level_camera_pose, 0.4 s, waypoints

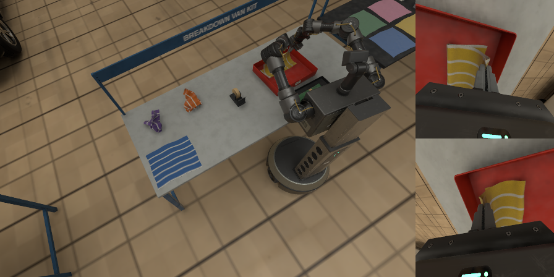R 545 1300 1416, -16 95 26, 48 31 -82, 2. L 353 1300 1302, -15 95 27, -48 -31 82, 2. Base. Camera 1407, -8 89 45, 100 9 0
R636825604484595526548531418002 L588825576485595527452469582002 B500500500

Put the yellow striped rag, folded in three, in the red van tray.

R634831608485596525548529417003 L586830580485596525452471583002
